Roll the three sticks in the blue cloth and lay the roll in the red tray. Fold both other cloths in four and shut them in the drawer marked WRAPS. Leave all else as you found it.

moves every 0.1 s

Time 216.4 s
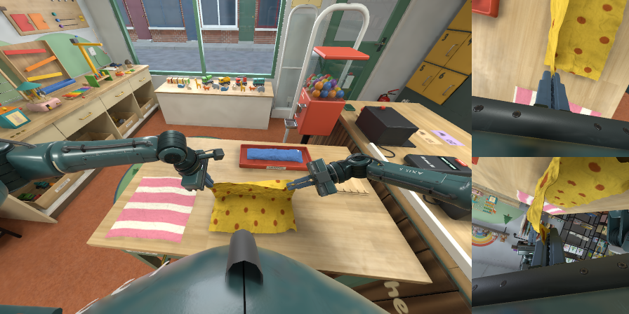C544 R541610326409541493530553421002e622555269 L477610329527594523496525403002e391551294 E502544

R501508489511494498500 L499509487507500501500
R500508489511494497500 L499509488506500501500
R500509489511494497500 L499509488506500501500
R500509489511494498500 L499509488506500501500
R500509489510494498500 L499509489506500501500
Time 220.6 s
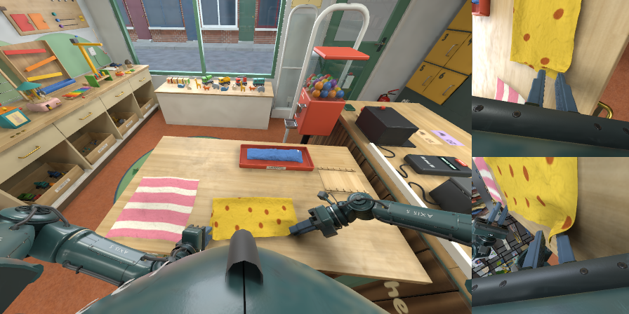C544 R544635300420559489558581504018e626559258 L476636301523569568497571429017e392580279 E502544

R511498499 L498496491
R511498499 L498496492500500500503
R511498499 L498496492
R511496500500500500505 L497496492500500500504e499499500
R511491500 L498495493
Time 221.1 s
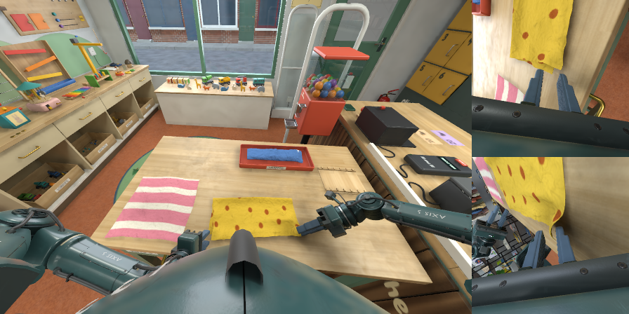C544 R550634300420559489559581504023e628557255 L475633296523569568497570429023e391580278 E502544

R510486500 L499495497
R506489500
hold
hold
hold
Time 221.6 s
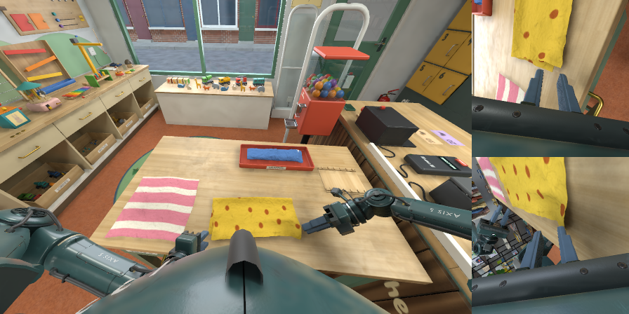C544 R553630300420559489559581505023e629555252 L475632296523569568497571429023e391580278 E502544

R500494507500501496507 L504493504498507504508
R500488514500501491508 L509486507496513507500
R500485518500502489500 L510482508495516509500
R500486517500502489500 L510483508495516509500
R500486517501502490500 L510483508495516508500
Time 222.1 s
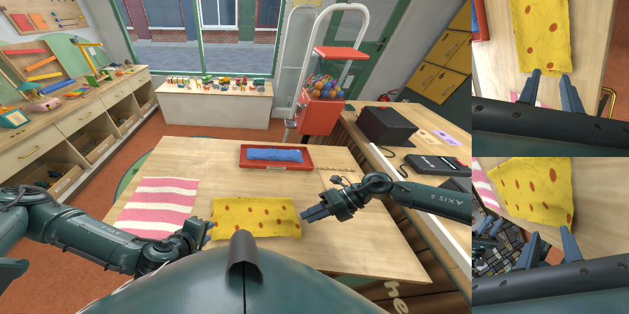C544 R553624307430571491571570503031e629551255 L479625299528578556470563428031e391572286 E502544

R499487518501501490500 L511484507495516508500
R494492521500501490500 L515490505496516508500
R490498524500502490500 L520498504496515508500
R487502527501502489500e486497531 L523501503495515509500e527486526
R487502527501502489500 L524501503495516509500
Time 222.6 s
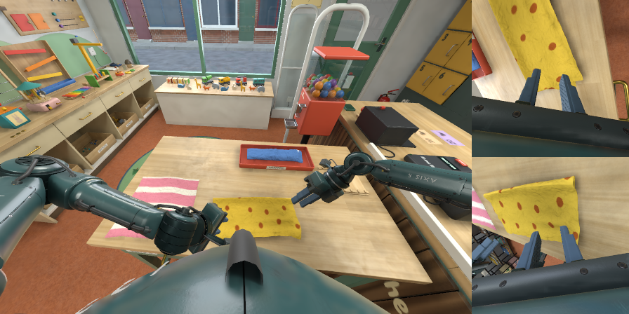C544 R549621320445583494584555502031e624550266 L489622301530586541441550437031e399562297 E502544

R487502527501502490500 L523501503495516509500
R488502526500502490500 L523501502495516508500
R487501527501502489500 L523501503496516508500
R487501527501501489500 L523501503496516508500
R488501527501501489500 L522501503495515508500
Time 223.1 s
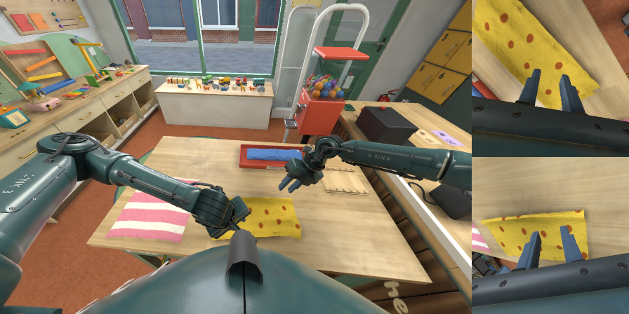C544 R542622334462593496593538499031e614549283 L502622303525594525418534455031e415556307 E502544

R488501527501502489500 L522501503495515508500
R488501527501502490500 L522500503495516508500
R488500527501502490500 L522500503495516509500
R488501527501502489500 L522500503496516509500
R487501526500502489500e463493524 L522501503496516508500
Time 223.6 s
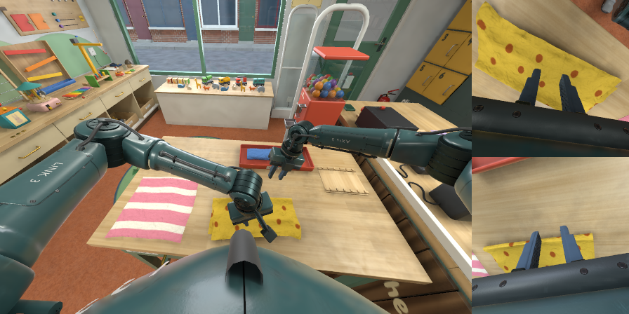C544 R535623349481598498598519496031e598547297 L513623304514599510403516479031e432551312 E502544

R487500527500502490500 L522500504496516508500
R488499527501501490500 L522500504496515508500
R489501526501501489500 L522500503496515508500
R489500525501502490500 L520500503496515508500
R492499515501501494500 L512500502497510505500
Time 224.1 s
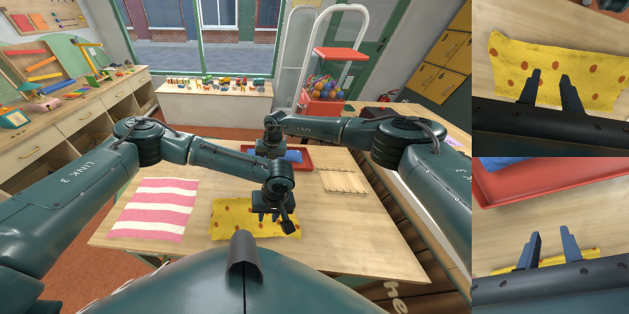C544 R529624362499600499600501493031e576546306 L525623306500600500400500506031e451550312 E502544

R497500505
hold
hold
hold
B500502500
B500505500
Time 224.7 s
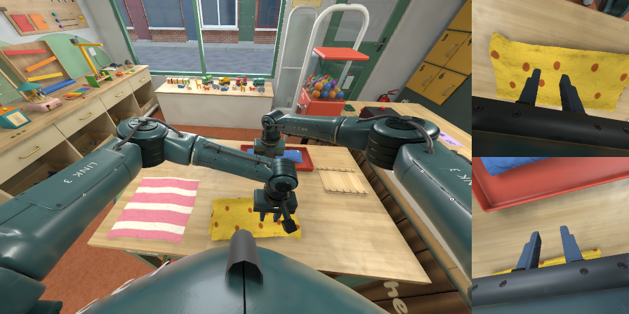C544 R528624363500600499600500494031e574546307 L525623306500600500400500507031e452550312 E502544

B499508500
B499511500
B498514500
B498518501
B498521501
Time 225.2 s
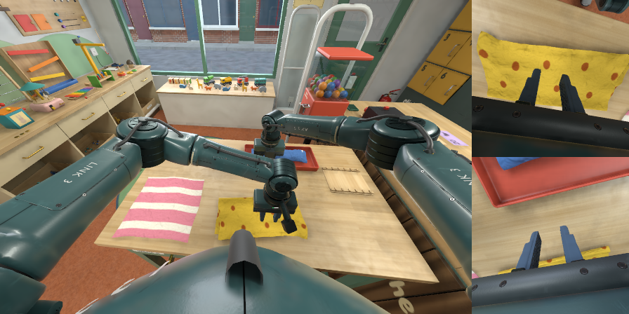C544 R528624363500600499600500494031e574546307 L525623306500600500400500507031e452550312 E502544

B498523500
B498526500
B497528500
B497531501
B497533501
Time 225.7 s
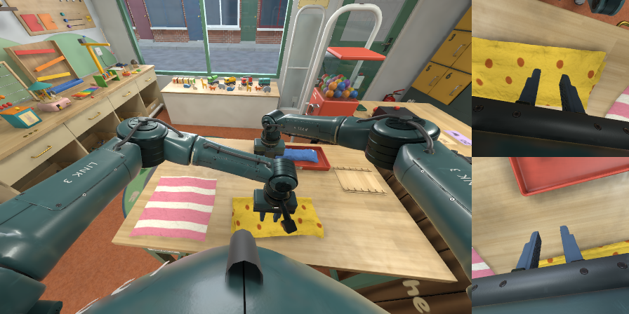C544 R528624363500600499600500494031e574546307 L525623306500600500400500507031e452550312 E502544

B497535501
B497536500
B496537500
B496538501
B496539501
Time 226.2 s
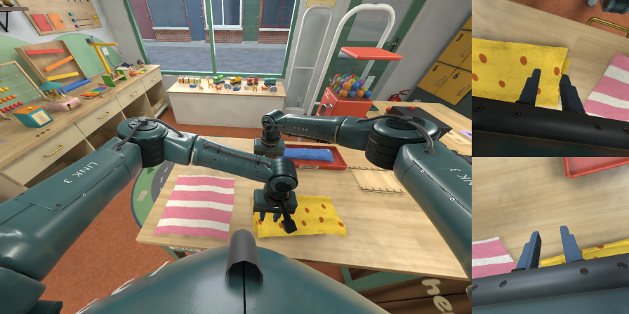C544 R528624363500600499600500494031e574546307 L525623306500600500400500507031e452550312 E502544

B496539501
B496539501
B497539501
B497539500
B496539500
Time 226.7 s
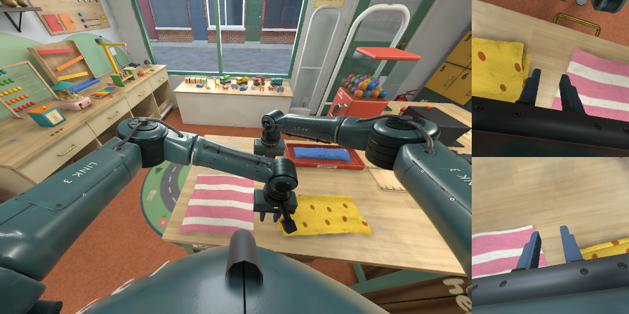C544 R528624363500600499600500494031e574546307 L525623306500600500400500507031e452550312 E502544

B496538501
B496536501
B497535501
B497533500
B497531500
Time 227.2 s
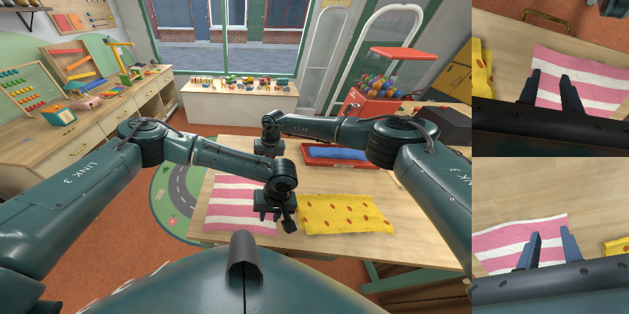C544 R529624363500600499600500494031e574546307 L525623306500600500400500507031e452550312 E502544

B497529500
B498526501
B498523501
B498521501
B498518500
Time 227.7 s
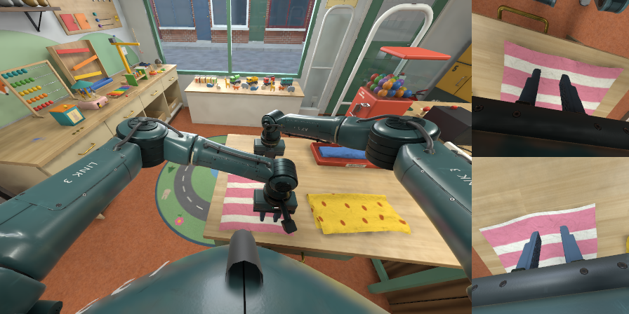C544 R528624363500600499600500494031e574546307 L525623306500600500400500507031e452550312 E502544

B498515500
B499512500
B499509500
B500505500
hold
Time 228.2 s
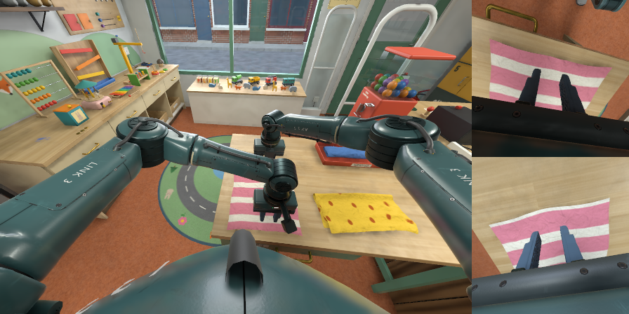C544 R529624363500600499600500494031e574546307 L525623306500600500400500507031e452550312 E502544

L501500500
hold
hold
hold
R498514500 L498514499
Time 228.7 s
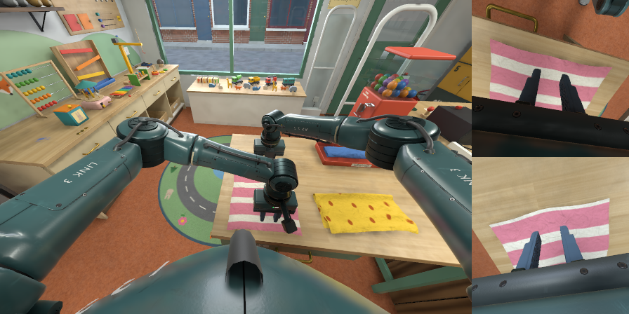C544 R528624363500600500600500493031e574546307 L525624306500600500400500507031e452550312 E502544

R496528501 L496529499
R495535500 L494535499
R496532501501500500500 L494532499
R498522500 L497522498
R499511500 L499511499
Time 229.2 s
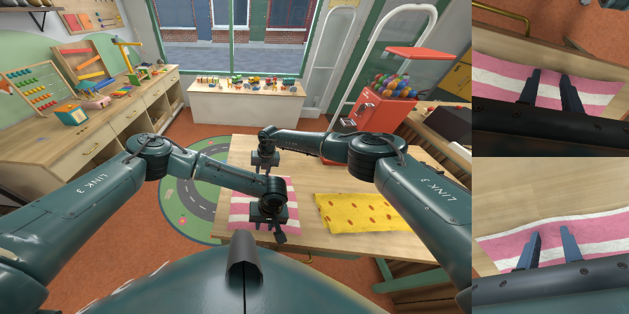C544 R527639363500600500600500493031e568555307 L523639305500600500400500507031e452559310 E502544

R500506500 L500506500
R500505500 L500505500
R500505501 L500505500
R500505500 L500505500
R500504500
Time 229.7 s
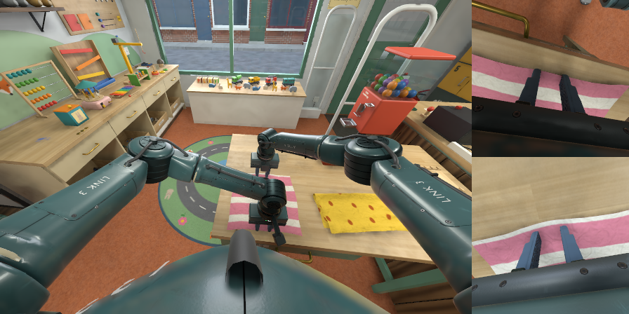C544 R527642363500600500600500493031e567557307 L523641305500600500400500507031e452560310 E502544

R500502500
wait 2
R500501500500500500495 L500503500500500500496
hold
L500502500500499500497
hold
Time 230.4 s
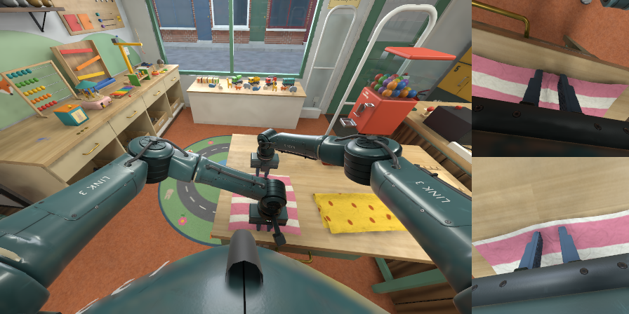C544 R526642363500600500600500493026e567557307 L523641305500600500400500507025e452560310 E502544

hold
R501501500500500500495 L499503500500500500497
hold
hold
L499502500499500500497
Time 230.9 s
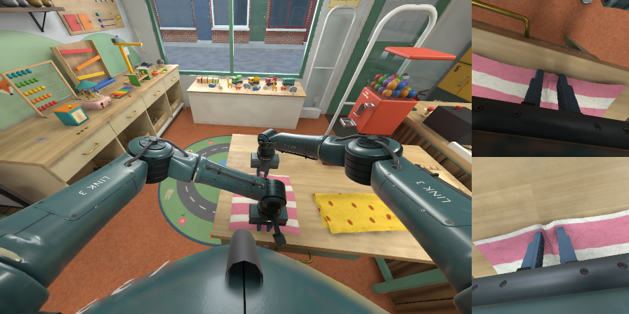C544 R526642363500600501600500493021e568557307 L523641305500600501400500506022e452560310 E502544

R500501500499500500495 L499502500499500500494
hold
R500501500500500500497
hold
hold
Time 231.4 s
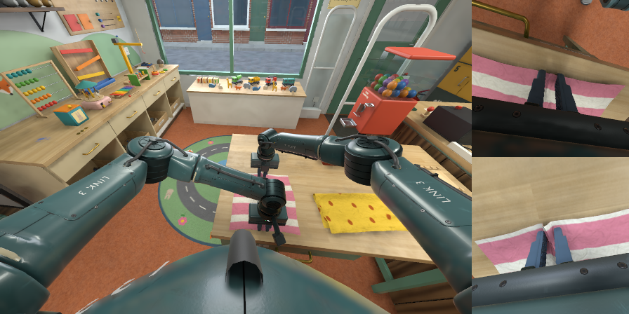C544 R526642363500600500600500493014e567557307 L523641305500600500400500506016e452560310 E502544

hold
R500501500500500500497 L500503500500500500494
hold
hold
hold
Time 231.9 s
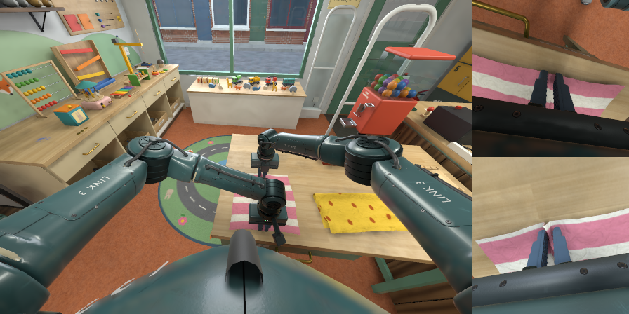C544 R526642363500600500600500493011e568557307 L523641305500600500400500506011e452560310 E502544

R500501500500500500497 L500503500500500500497
L500503500500500500497
L500502500500500500497
hold
hold
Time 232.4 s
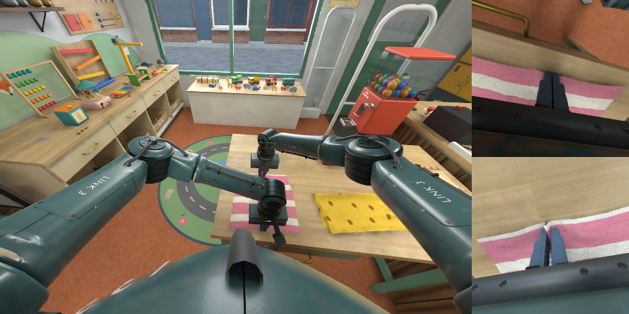C544 R526642363500600500600500493006e568557307 L523641305500600500400500506000e452560310 E502544

L500503500500500500508
hold
hold
L500500500
hold
R500500500
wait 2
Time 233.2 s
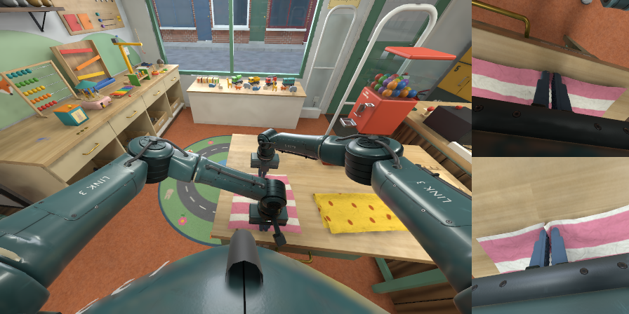C544 R526642363500600500600500493006e568557306 L523641305500600500400500506006e452560310 E502544

R500501500500500500495 L500498500500500500522
L500496500500500500540
L500495501500500500540
L500496500499500500536
L500497500
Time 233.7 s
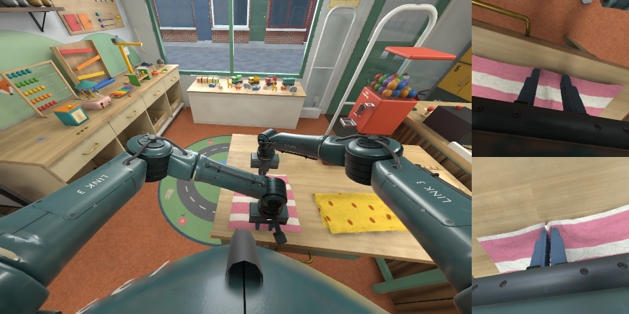C544 R526642363500600500600500493002e568557306 L523639305500600500400500506038e452559310 E502544

hold
hold
R500500500
R500497500
R500494500
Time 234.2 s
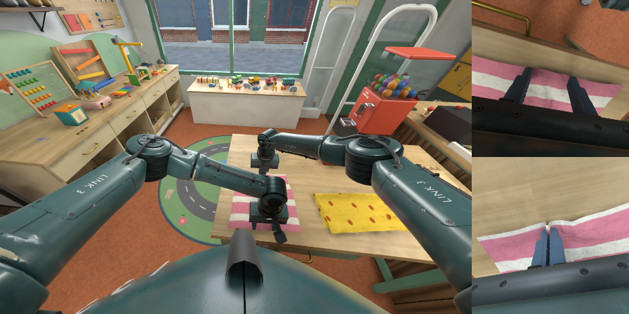C544 R526641363500600500600500493002e568557306 L523639305500600500400500506056e452559310 E502544

R500491500
R500491499
R500491499
R500492500
hold
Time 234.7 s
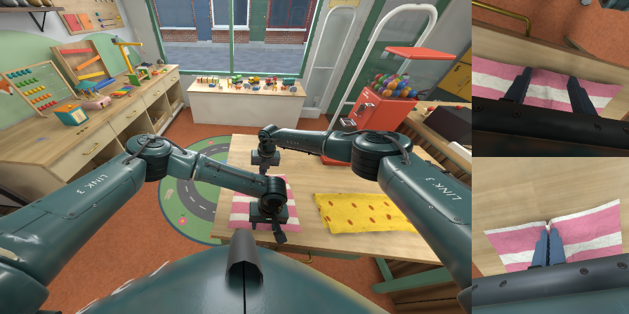C544 R526637362500600500600500493002e570554307 L523639305500600500400500506056e452559310 E502544

R500499500
hold
hold
L500501502500500500495
L501502505500500500491
L502502506
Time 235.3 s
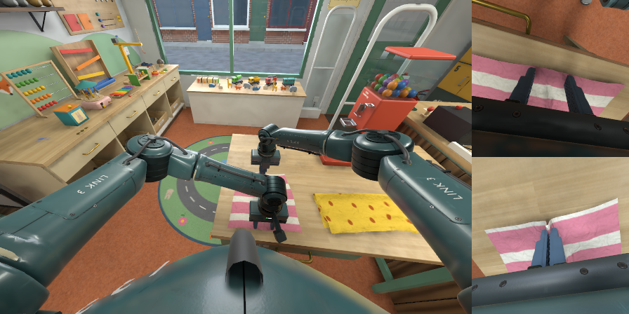C544 R526636362500600500600500493002e570554307 L523639306500600500400500506047e452559310 E502544

L502502506
L501503504
L500504501
L500505500
L500505500
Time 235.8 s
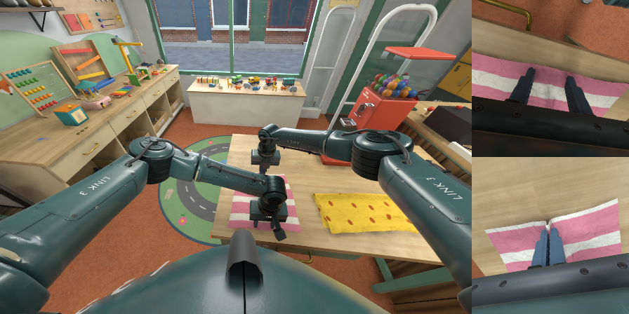C544 R526636362500600500600500493002e570554307 L524641308500600500400500506047e453560310 E502544

hold
L500503500500500500494
hold
R500500500
hold
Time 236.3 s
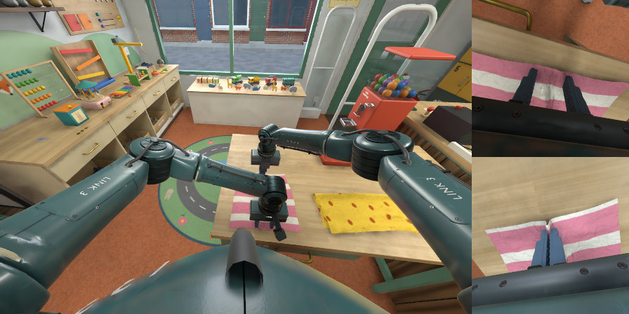C544 R526636362500600500600500493002e570554307 L524641308500600500400500506041e453561310 E502544

L499503500500500500494
hold
hold
hold
L499503500500500500494
hold
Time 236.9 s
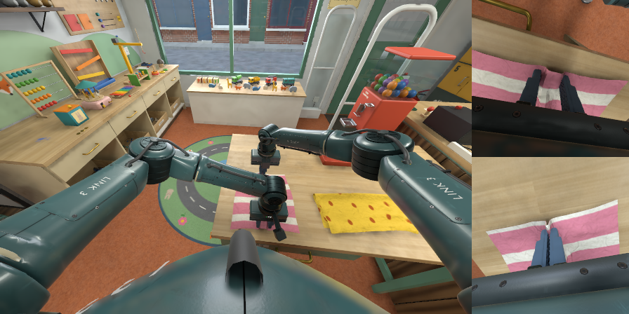C544 R526636362500600500600500493002e570554307 L524641308500600500400500506030e453560310 E502544

hold
hold
L500503500500500500494
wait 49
L499503500500500500494
hold
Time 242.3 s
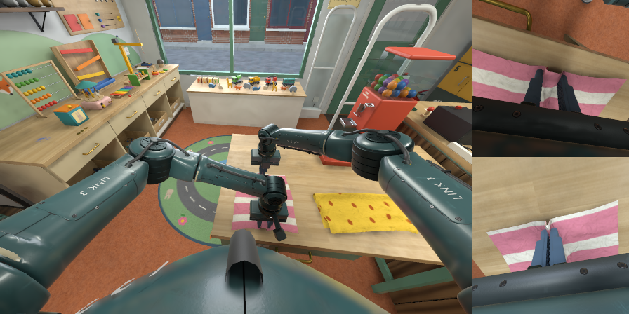C544 R526636362500600500600500493002e570554307 L524641308500600500400500507018e453560310 E502544

hold
L500503500500500500497
hold
hold
L499503500500500500497
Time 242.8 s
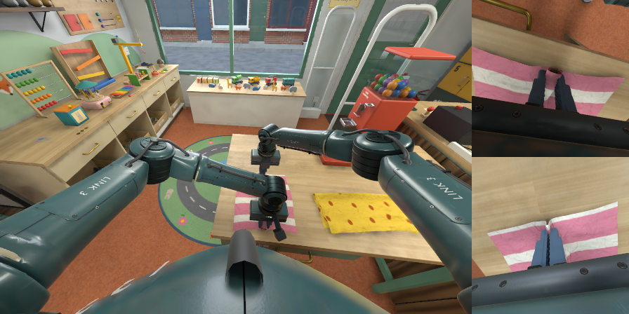C544 R526636362500600500600500493002e570554307 L524641308500600500400500507012e453560310 E502544

hold
L499503500500500500497
hold
L499503500500500500497
hold
L500503500500500500495
hold
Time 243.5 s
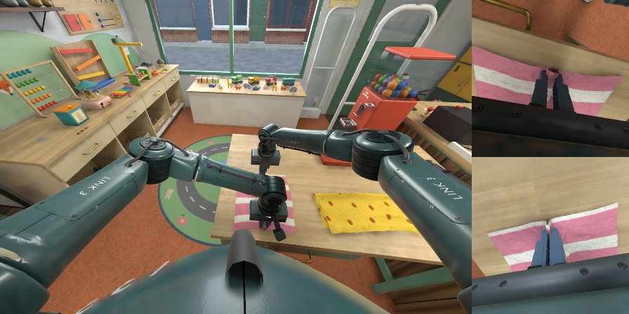C544 R526636362500600500600500493002e570554307 L524641308500600500400500507010e453560310 E502544

L499503499500500500495
L499503499500500500495
L499503500499500500495
hold
hold
hold
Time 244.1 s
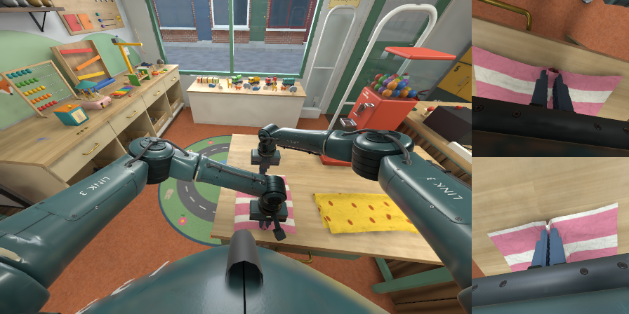C544 R526636362500600500600500493002e570554307 L524641308500600500400500507009e452561310 E502544

R500499500 L499498499
R500497500 L499494499
R500495501 L500490499
R500495501 L500488499
R500496501 L500488499
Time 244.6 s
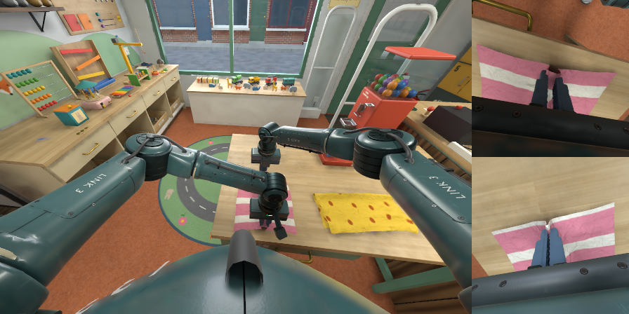C544 R526634362500600500600500493002e570553307 L523637307500600500400500507009e452559311 E502544

R500495500 L500489499
R500489500 L500486499
R500484499 L500482498
R500482499 L500480498
R500481500 L500480498
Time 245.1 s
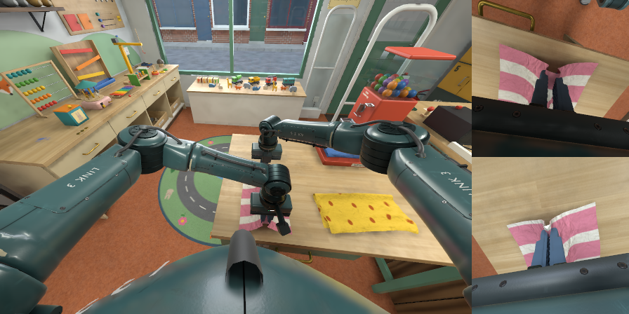C544 R526627362500600500600500493002e573549307 L523628307500600500400500507009e450554312 E502544

R500482500 L500481498e501488502
R500482499 L500481498e501487502
R500482499 L500481497
R500481500 L500481498
R500481500 L500480498
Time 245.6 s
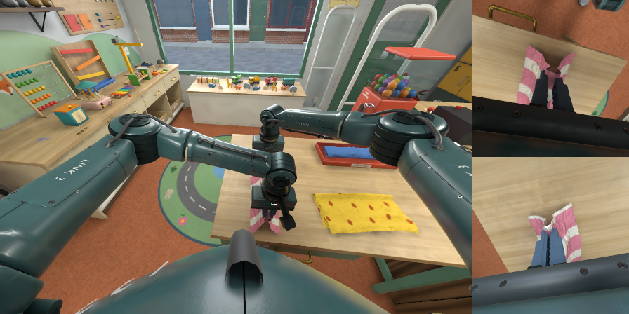C544 R526617362500600500600500493002e575544307 L523618306500600500400500507009e449548313 E502544

R500482500 L499481498
R498484500 L497484498
R496487500 L496487498
R494488500 L495488498
R494489500 L494489498
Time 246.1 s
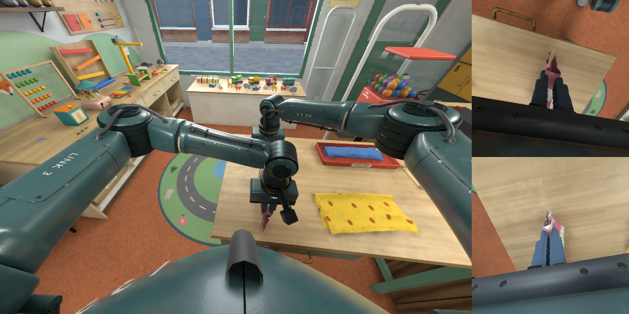C544 R525610361500600500600500493002e575540307 L521610305500600500400500507009e447544313 E502544

R496494500
R498498501500500500500 L499499499
hold
hold
L500500499
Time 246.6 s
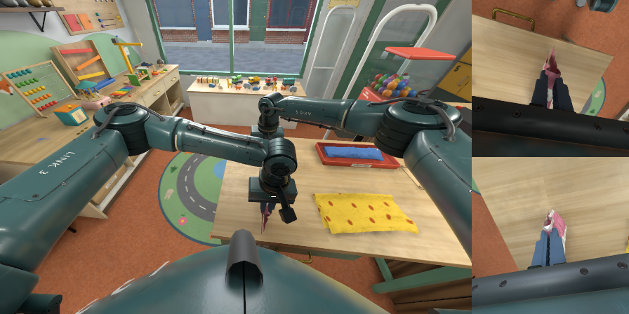C544 R524608361500600500600500493002e575539307 L521609305500600500400500507009e446543313 E502544

hold
hold
hold
hold
hold
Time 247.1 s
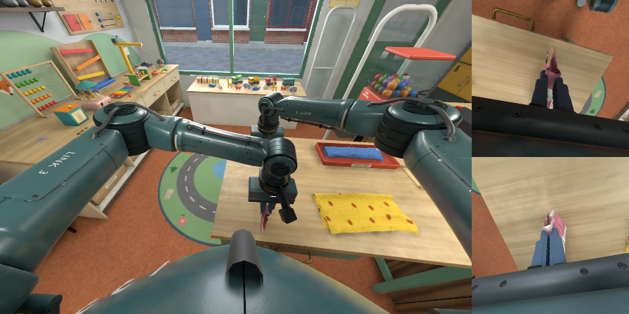C544 R524608361500600500600500493002e575539307 L520608305500600500400500507009e446543313 E502544

hold
hold
hold
hold
hold
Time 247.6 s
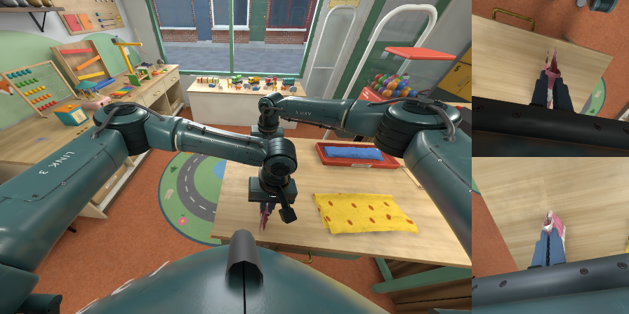C544 R524608361500600500600500493002e575539307 L520608305500600500400500507009e446543313 E502544

hold
hold
hold
R491501501 L491501500
R482501502 L482501500
R477501502 L477501500
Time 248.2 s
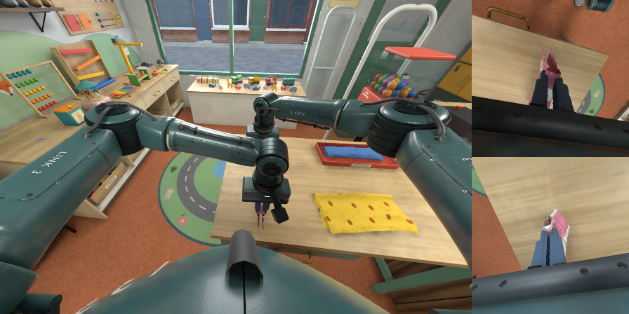C544 R519609361500600499600500493002e572539308 L516609305501600500400501507009e442543314 E502544

R477501502 L478501500
R478501502 L478501500e481496499
R478501502 L478501500
R477501502 L478501500
R477501502 L478501500
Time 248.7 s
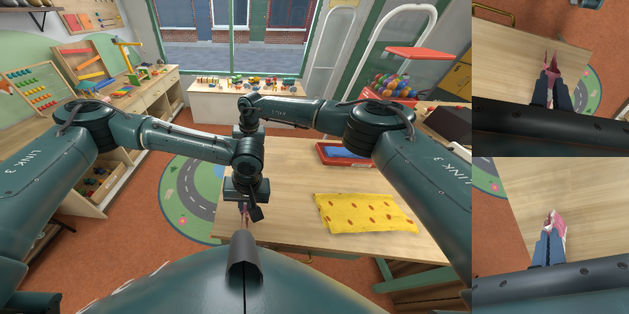C544 R507609362500600499600500494002e561540309 L504609306501600500400501507009e431541313 E502544

R478501502 L478501500
R478501503 L477501500
R478500503 L477501500
R477500502 L477501500
R477501502 L478501500
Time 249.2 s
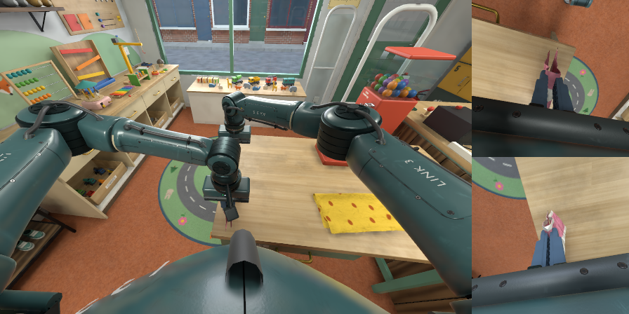C544 R495609362500600499600500493002e548542309 L492609306501600500400501507009e419541310 E502544

R480502502 L480501499
R490504502 L489504499499500501500
R500507502501500501500 L499507499500500502500
R506509502501500502500 L505509499500500502500
R507509501 L506509499500500502500
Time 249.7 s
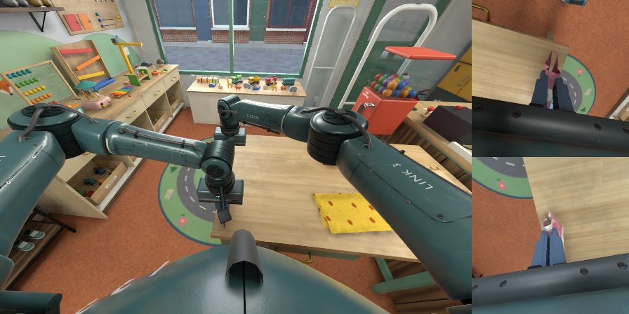C544 R492612362498600499600502494002e544544308 L489611306498600501400498507009e415542309 E502544

R506508501501500502500 L505509499
R506509501 L506510498499500502500
R509510501500500503500 L508510498499500503500
R511510501500500504500 L510510499500500504500
R513509501501500504500 L512510499500500504500
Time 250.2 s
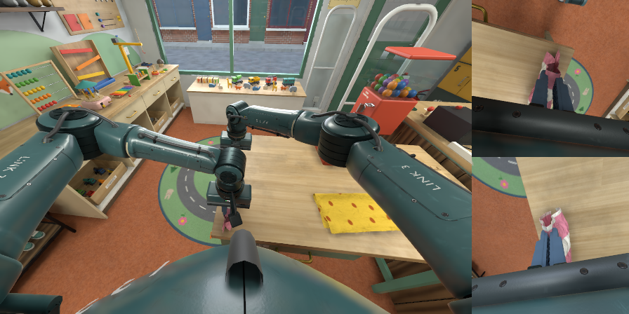C544 R496616362493600500600507494002e550546309 L493616306493600500400493507009e423544311 E502544

R512509501501500504500 L512510498500500504500e522503504
R512510500501501504500 L511510498500500504500e521501504
R512510500501501504500 L511510498500500504500
R513511501500500504500 L512510498500500504500
R512509501500500504500 L512509499500500504500
